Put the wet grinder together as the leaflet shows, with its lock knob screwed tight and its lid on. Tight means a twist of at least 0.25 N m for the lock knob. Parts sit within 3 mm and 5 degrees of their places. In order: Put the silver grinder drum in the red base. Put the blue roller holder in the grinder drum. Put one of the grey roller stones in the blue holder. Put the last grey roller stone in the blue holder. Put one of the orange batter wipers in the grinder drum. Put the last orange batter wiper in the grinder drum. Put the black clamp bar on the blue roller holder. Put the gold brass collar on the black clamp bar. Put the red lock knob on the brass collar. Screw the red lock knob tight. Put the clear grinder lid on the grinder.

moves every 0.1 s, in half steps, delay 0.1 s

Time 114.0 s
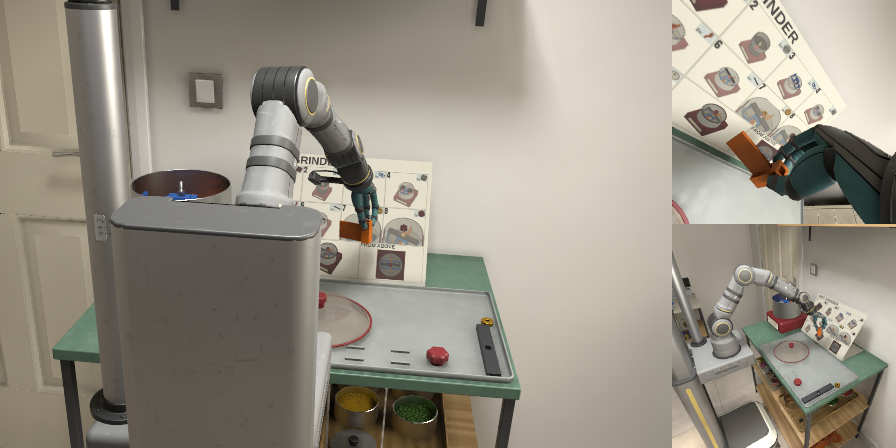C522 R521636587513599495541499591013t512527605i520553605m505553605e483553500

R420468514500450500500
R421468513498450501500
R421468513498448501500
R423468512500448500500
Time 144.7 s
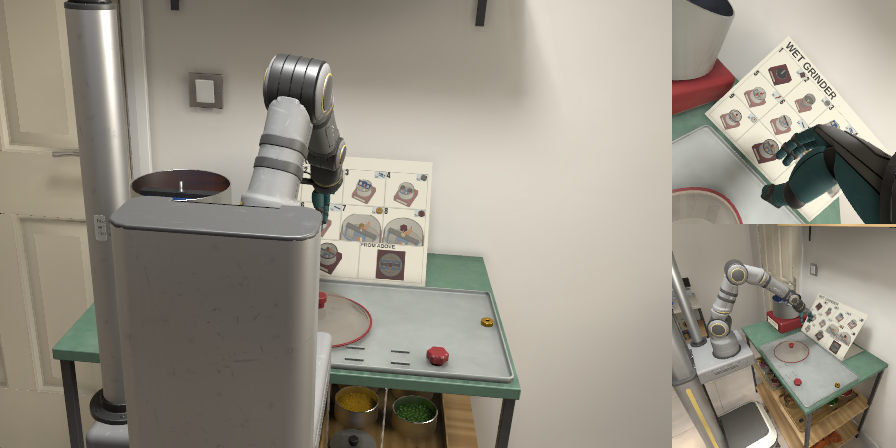C522 R501637581499600500508500600034t512516605i519562605m506563605e489548489

R639552465
R639552465
R639552465
R637554466
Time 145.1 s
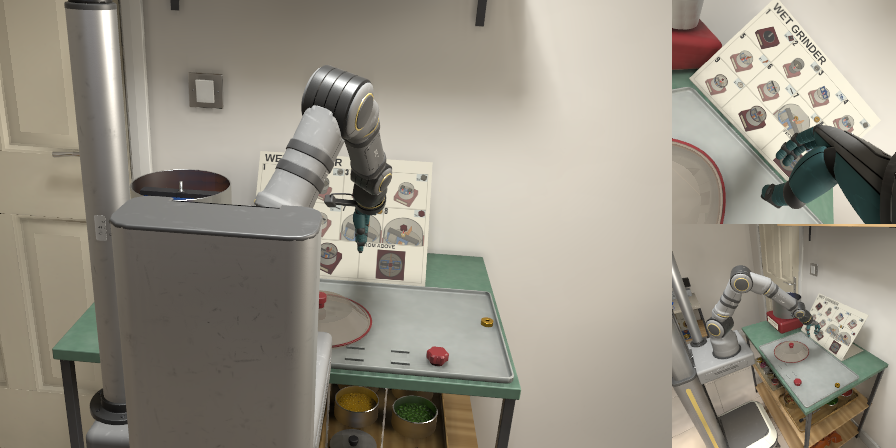C522 R523645575499600500508500600034t512516605i519562605m506563605e503552488

R637554466
R637554466
R639554465499502498500
R639552465
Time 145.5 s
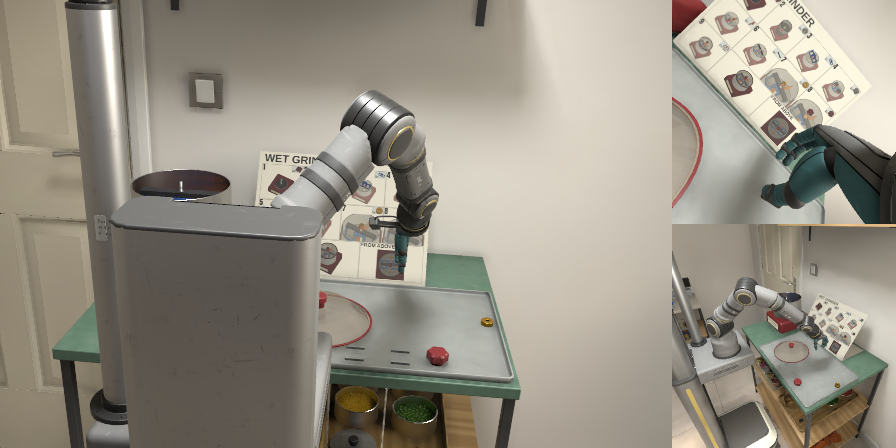C522 R544654570499600500508500600034t512516605i519562605m506563605e518560485

R639554465
R636554464
R631552465
R625550467
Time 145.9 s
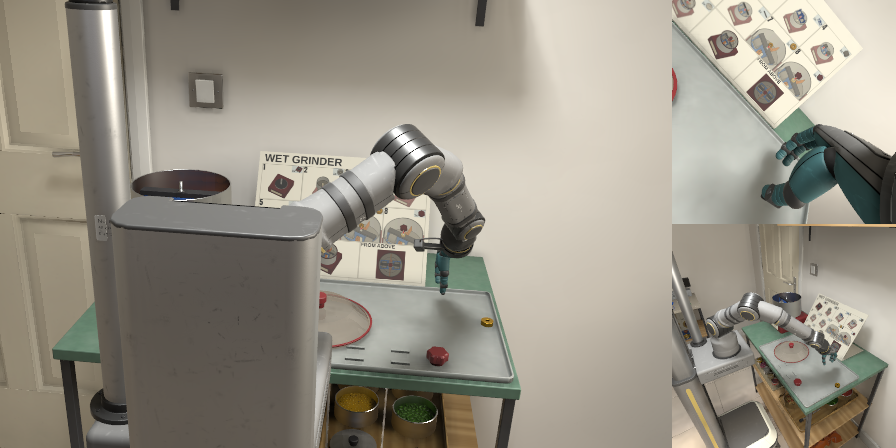C522 R566662564499600500509500600034t512516605i519562605m506563605e529572483

R612544471
R592538475
R572528481
R551520486
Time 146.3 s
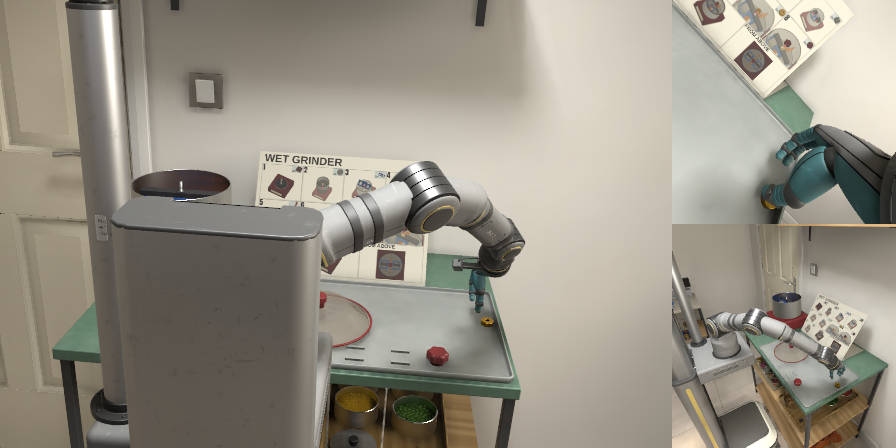C522 R583669560499600500509500600034t512516605i519562605m506563605e536585483

R530512491
hold
hold
hold
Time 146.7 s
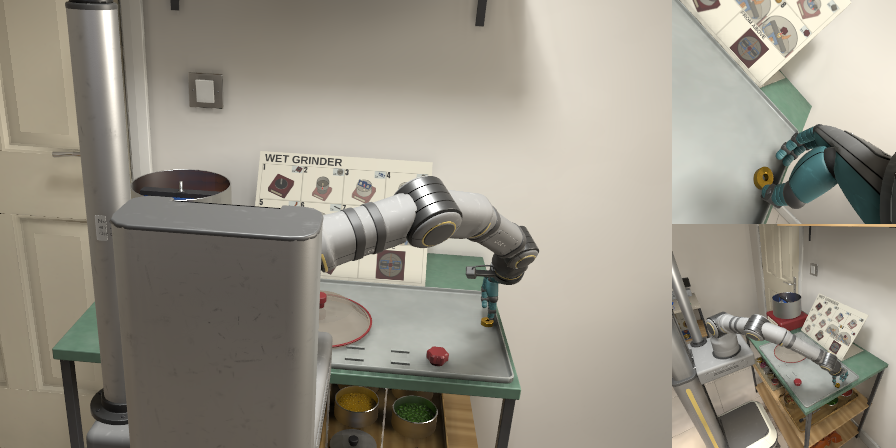C522 R588671558500600500509500600034t512516605i519562605m506563605e538591483

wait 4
R497500502
hold
hold
hold
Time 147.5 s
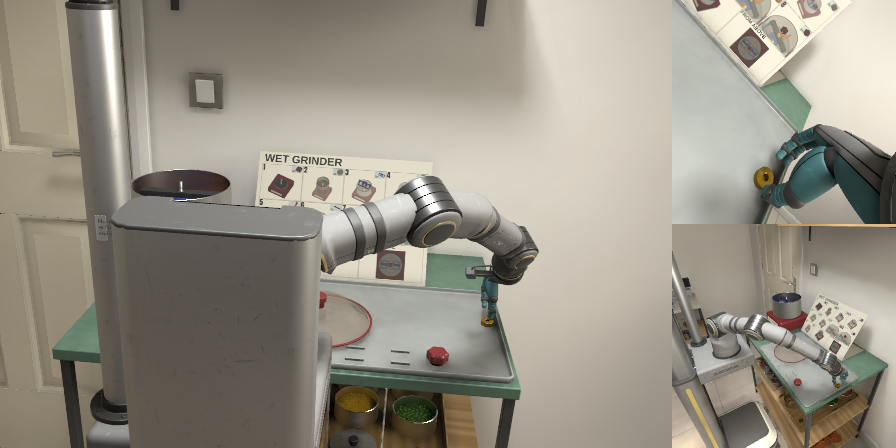C522 R588671558500600500509500600034t512516605i519562605m506563605e538591483

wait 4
R498514501t501501500m500499500
R497528499
R497534499
R500528500
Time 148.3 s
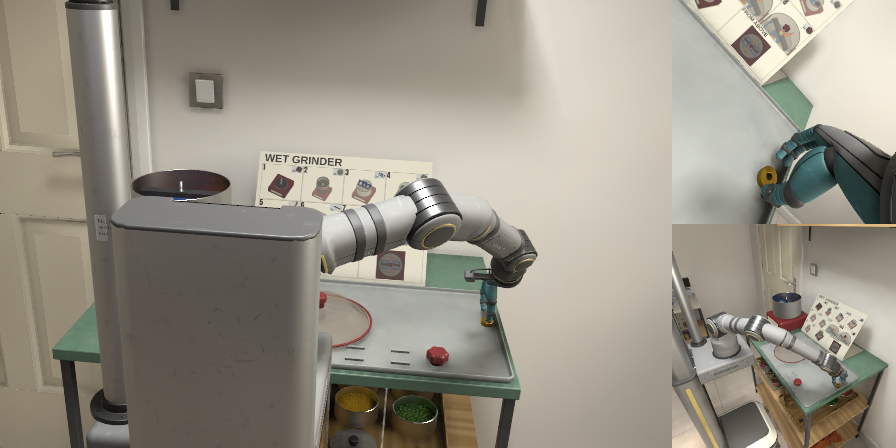C522 R588674558500600500509500600033t513516605i519562605m506562605e538592483

R500518500
hold
hold
hold
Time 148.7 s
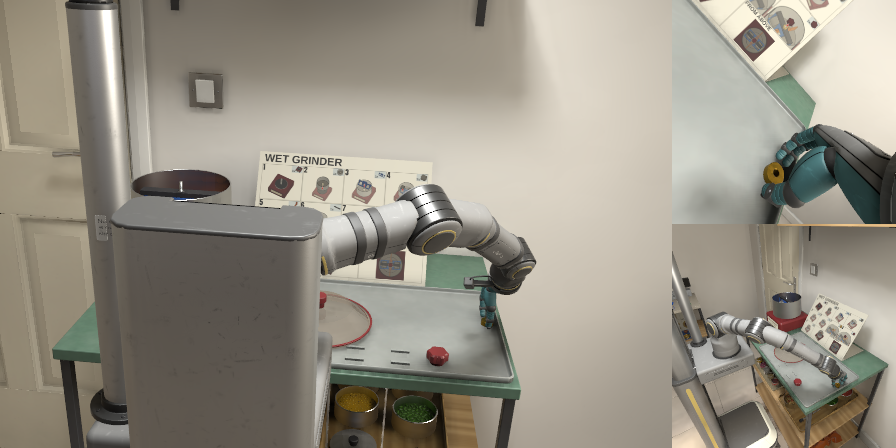C522 R588677558500600500509500600033t513517605i519562605m506562605e538594484

hold
Rt500506500i501495500m500496501
hold
Rt500505500i500495500m500495500
Rt500505500i500495500m500494500
Rt500505500i500495500m500494500
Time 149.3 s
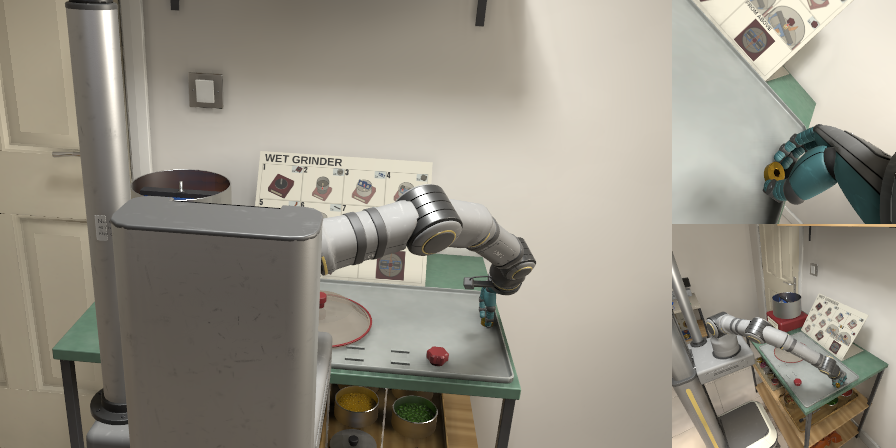C522 R588677558500600500509500600024t513522605i520558605m506558606e538595484

Rt499500500i500495500m500499500
Rt500504499i500499500m500497499
Rt500510497i499497499m500495498
Rt501516495i499495498m499493497
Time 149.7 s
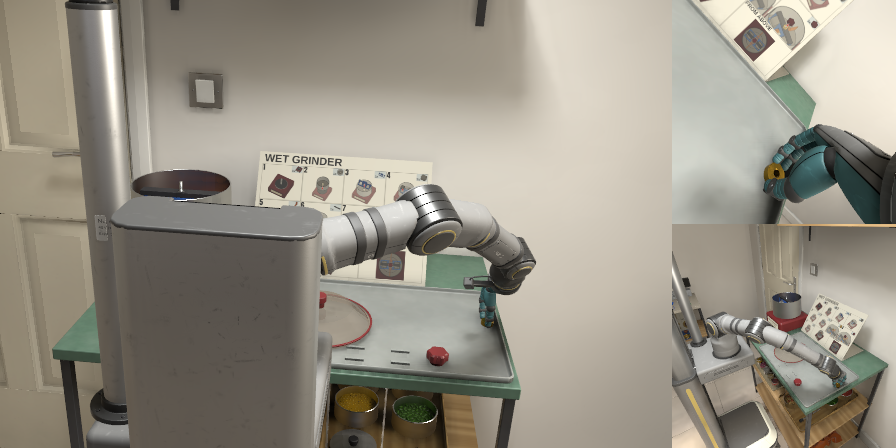C522 R588677558500600500509500600020t513522605i520554606m506556606e538594484

Rt501517495i499493498m499492497
Ri499493498m499491496
hold
hold
